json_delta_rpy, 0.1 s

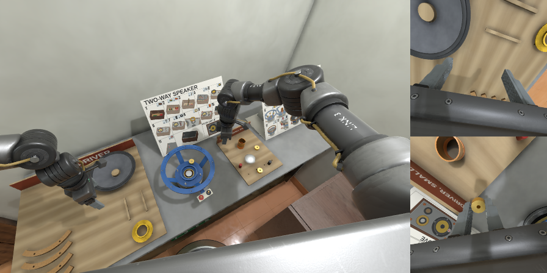R 606 -181 92, 1 0 -100, -97 24 -1, 23. L 398 353 132, 0 0 -100, -91 -42 0, 88. Base. Camera 124 -12 764, 61 -9 -79, -15 -99 0

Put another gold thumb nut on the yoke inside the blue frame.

{"right": {"position": {"x": -6.4, "y": 12.2, "z": 8.0}, "rotation": {"roll": -0.4, "pitch": 0.3, "yaw": 7.3}, "grip": 0.00}}
